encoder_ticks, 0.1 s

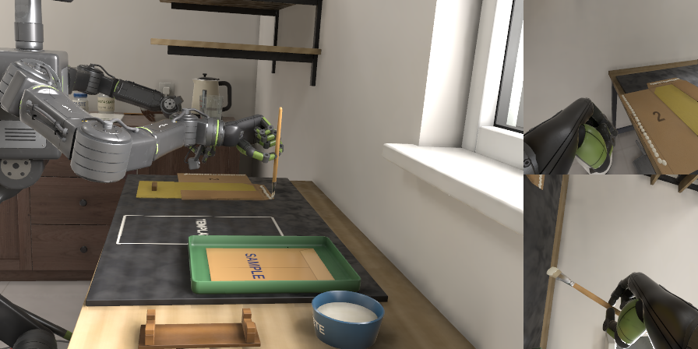R joints 62 61 -71 122 -9 -67 28, 576 -293 181, 70 -60 -38, 71 59 38, 0, tips 16 36 106, 19 54 108, 6 45 63, -11 43 56, -22 42 51. L joints 76 76 -91 97 113 -31 12, 501 309 45, -4 -57 -82, -100 6 1, 0, tips 21 -44 80, 17 -48 125, 6 -44 74, -10 -40 66, -22 -39 60. Torso joints 319. Base. Camera 216 -1454 413, 26 94 -22, 97 -25 6
2757,2738,1239,3437,1951,1290,2365,0,16,36,106,19,54,108,6,45,63,-11,43,56,-22,42,51,2907,2915,1014,3151,3331,1691,2185,0,21,-44,80,17,-48,125,6,-44,74,-10,-40,66,-22,-39,60,319,0,0,2048

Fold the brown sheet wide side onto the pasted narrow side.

2714,2793,1265,3458,1931,1246,2461,0,18,52,99,24,35,92,6,45,63,-11,43,56,-22,42,51,2904,2916,1014,3151,3333,1694,2182,0,22,-45,80,17,-48,125,6,-43,75,-10,-40,66,-22,-38,60,320,0,0,2048
